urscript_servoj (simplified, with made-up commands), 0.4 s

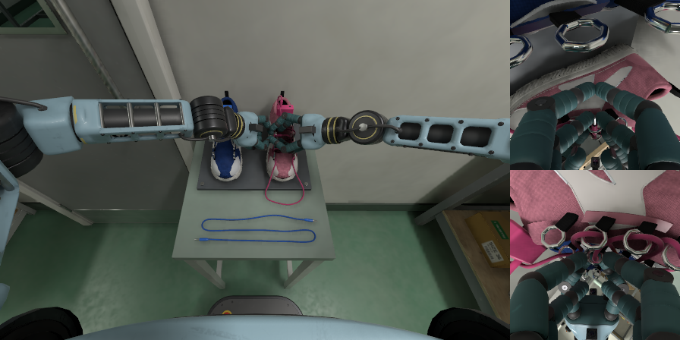R joints 99 53 -120 109 -55 9 3, 545 -62 947, 41 76 -51, -79 2 -61, 15, tips 19 -15 131, 19 15 131, -19 15 131, -19 -15 131. L joints 90 32 -105 101 -120 35 73, 565 -25 921, 47 -53 -71, 82 -5 58, 0, tips 19 7 130, 19 -7 130, -19 -8 131, -19 8 131. Torso joints 681. Base. Head 0 55. Camera 142 -1 1370, 56 0 -83, 0 -100 0
right: servoj([1.7269, 0.9234, -2.0892, 1.8954, -0.9517, 0.1605, 0.0597])
right: rq_move(222)
right: set_thumb([0.019, -0.015, 0.131])
right: set_index([0.019, 0.015, 0.131])
right: set_middle([-0.019, 0.015, 0.131])
right: set_ring([-0.019, -0.015, 0.131])
left: servoj([1.5718, 0.5514, -1.8371, 1.7584, -2.1001, 0.6076, 1.2785])
left: rq_move(255)
left: set_thumb([0.019, 0.007, 0.130])
left: set_index([0.019, -0.007, 0.130])
left: set_middle([-0.019, -0.008, 0.131])
left: set_ring([-0.019, 0.008, 0.131])
set_torso([0.681])
set_base([0.000, 0.000, 0.0000])
set_head([0.0012, 0.9592])

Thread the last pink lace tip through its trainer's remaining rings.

right: servoj([1.7855, 0.9301, -2.1333, 1.9347, -0.9618, 0.1464, 0.1001])
right: set_thumb([0.019, -0.016, 0.131])
right: set_middle([-0.019, 0.014, 0.131])
left: servoj([1.5730, 0.5584, -1.8386, 1.7590, -2.0940, 0.6040, 1.2697])
left: set_thumb([0.019, 0.005, 0.129])
left: set_index([0.019, -0.003, 0.129])
left: set_middle([-0.019, -0.003, 0.129])
left: set_ring([-0.019, 0.004, 0.129])
set_base([0.000, 0.000, 0.0003])
